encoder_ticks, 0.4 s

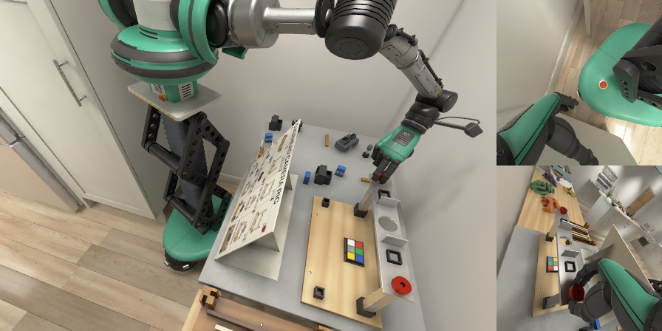R joints -9 104 -34 71 109 -91 162, 163 -679 1017, 0 -1 -100, -98 18 0, 33, tips 15 22 124, 23 69 125, 6 71 125, -10 42 56, -22 42 51. L joints 0 8 -5 20 33 -26 -38, 70 270 516, -64 5 -76, -74 23 64, 96, tips 15 12 123, 21 -106 124, 4 -106 125, -13 -107 122, -28 -104 102. Torso joints 411. Base. Camera -420 -652 1484, 54 44 -72, 65 -76 3
1945,3226,1660,2852,3287,1018,3890,33,15,22,124,23,69,125,6,71,125,-10,42,56,-22,42,51,2046,2142,1989,2281,2421,1748,1621,96,15,12,123,21,-106,124,4,-106,125,-13,-107,122,-28,-104,102,411,0,0,2048

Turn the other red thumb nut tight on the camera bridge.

1982,3392,1500,3129,3108,1309,3670,33,15,22,124,23,70,125,6,72,125,-10,40,58,-22,41,53,2045,2142,1989,2282,2420,1747,1622,96,15,12,123,21,-106,124,4,-106,125,-13,-107,122,-28,-104,102,411,0,0,2048
